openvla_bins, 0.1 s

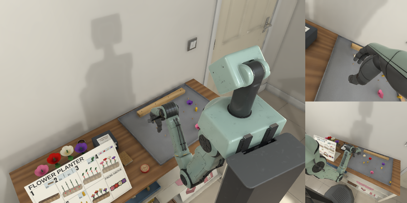R 24 137 1426, 0 74 67, -31 -64 71, 57, tips 19 18 149, 31 94 150, 8 94 150, -13 49 80. Base. Camera 1215, -1 -74 -67

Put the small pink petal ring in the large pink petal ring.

150 127 135 128 130 130 126 128 128 128 128 128 128 128 128 128 128 128 128 128 128 128
